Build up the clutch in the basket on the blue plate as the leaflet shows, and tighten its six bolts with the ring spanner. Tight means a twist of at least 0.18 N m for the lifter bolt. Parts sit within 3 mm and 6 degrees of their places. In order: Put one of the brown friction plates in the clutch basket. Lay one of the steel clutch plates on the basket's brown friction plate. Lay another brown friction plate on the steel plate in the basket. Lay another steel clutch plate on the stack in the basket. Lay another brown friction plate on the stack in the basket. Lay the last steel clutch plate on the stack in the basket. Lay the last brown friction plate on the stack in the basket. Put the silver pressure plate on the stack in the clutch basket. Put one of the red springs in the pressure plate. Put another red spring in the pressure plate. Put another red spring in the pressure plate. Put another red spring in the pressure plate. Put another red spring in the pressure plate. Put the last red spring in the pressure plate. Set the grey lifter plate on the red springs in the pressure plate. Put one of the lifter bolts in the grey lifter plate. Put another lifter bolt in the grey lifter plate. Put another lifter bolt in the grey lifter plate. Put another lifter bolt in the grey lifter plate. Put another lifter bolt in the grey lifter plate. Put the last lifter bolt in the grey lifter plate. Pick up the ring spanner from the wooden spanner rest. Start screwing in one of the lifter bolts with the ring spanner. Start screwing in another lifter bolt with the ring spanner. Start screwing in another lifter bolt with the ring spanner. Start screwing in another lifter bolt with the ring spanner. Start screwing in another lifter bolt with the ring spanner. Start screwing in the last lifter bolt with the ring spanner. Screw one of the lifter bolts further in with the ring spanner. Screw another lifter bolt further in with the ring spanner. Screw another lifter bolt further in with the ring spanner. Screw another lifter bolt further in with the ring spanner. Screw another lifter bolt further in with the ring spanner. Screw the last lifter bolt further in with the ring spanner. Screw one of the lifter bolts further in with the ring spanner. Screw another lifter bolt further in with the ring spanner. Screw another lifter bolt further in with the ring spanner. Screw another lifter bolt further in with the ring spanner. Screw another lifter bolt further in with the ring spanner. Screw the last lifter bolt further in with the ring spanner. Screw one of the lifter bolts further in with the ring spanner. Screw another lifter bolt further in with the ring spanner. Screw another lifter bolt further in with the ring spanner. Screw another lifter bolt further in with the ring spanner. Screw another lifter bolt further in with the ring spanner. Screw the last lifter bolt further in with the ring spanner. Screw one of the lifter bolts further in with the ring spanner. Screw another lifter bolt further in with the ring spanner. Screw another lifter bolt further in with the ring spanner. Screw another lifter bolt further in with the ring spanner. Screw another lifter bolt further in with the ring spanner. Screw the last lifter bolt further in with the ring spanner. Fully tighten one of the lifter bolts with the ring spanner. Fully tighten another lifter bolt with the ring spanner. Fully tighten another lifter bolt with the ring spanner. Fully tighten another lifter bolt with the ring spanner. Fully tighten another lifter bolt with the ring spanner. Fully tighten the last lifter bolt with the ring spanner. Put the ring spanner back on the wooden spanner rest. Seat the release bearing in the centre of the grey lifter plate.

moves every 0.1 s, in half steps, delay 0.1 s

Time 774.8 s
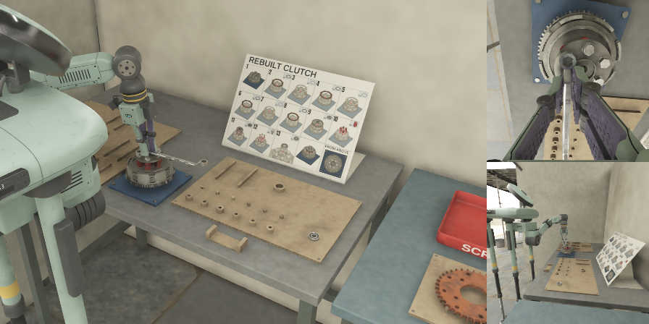C532 R444681556513599505539491592010e351639536

hold
hold
R495500494499524498500
R490502489499552498500
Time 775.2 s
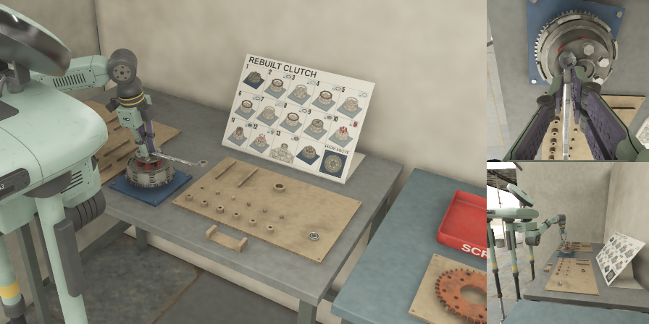C532 R444681556515599508540487591010e348640534

R483502489497582499500
R478502489498604501500
R473500491499618503500e502544521
R473500496501622502500e498496496
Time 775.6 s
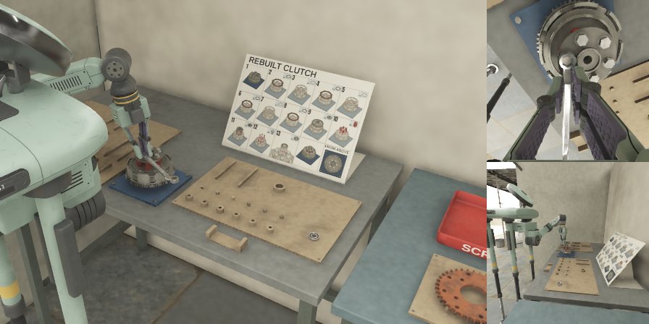C532 R441681553518598498585486552010e347652539

R472500503501620502500e500468487
R473500509501618502500e504464491
R476500515503620501500e512462496
R481500519503622501500e518464504
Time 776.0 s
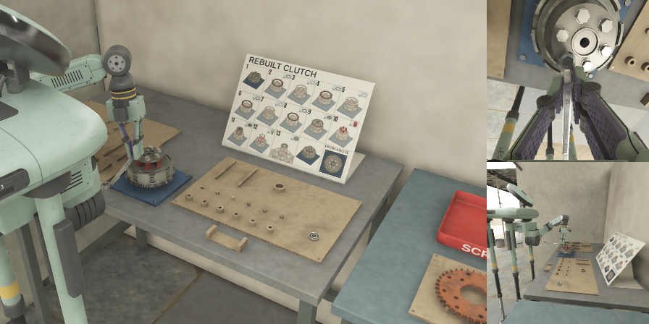C532 R436681553509598485595486471010e347650538

R485500523502620499500e524468512
R490500525502618499500e525472514
R497500529502620499500e529474517
R501500529504620498500e531482520
